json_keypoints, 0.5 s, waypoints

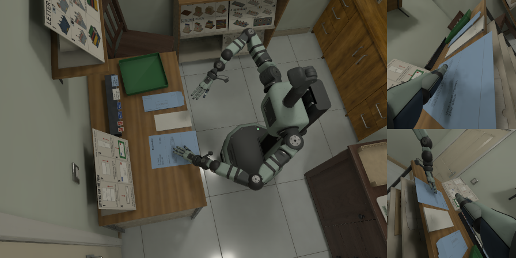R 473 -223 959, 28 21 -94, 73 58 35, 24, tips 47 87 62, 23 120 81, 4 127 88, -15 122 81. L 624 112 813, 14 -14 -98, -71 68 -20, 25, tips 46 -87 62, 23 -120 82, 4 -129 86, -15 -122 82. Base. Camera 804 616 2589, -13 -35 -93, -98 19 7
{"right": {"points": [439.0, -248.3, 1071.3, 456.5, -235.3, 951.3, 488.8, -209.8, 966.8], "thumb": [46.5, 87.1, 62.0], "index": [22.5, 120.3, 80.8], "middle": [4.0, 127.1, 88.1], "ring": [-15.2, 122.1, 81.4]}, "left": {"points": [607.0, 129.0, 930.5, 608.6, 127.1, 808.4, 640.1, 96.8, 817.5], "thumb": [46.4, -87.3, 62.0], "index": [22.6, -120.1, 81.6], "middle": [4.0, -129.0, 85.7], "ring": [-14.6, -121.8, 82.2]}, "base": [0.0, 0.0, 0.000]}

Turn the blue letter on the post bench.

{"right": {"points": [438.7, -248.1, 1071.5, 456.1, -235.3, 951.4, 488.6, -209.6, 967.0], "index": [22.4, 121.0, 81.1], "middle": [4.0, 129.3, 84.7], "ring": [-15.3, 121.6, 81.2]}, "left": {"points": [607.6, 128.8, 926.7, 609.8, 127.0, 804.6, 641.3, 96.7, 813.8], "thumb": [46.5, -87.3, 62.1], "index": [22.2, -120.0, 81.7], "middle": [3.9, -129.1, 85.5], "ring": [-13.9, -121.7, 81.8]}, "base": [0.1, 0.0, 0.000]}
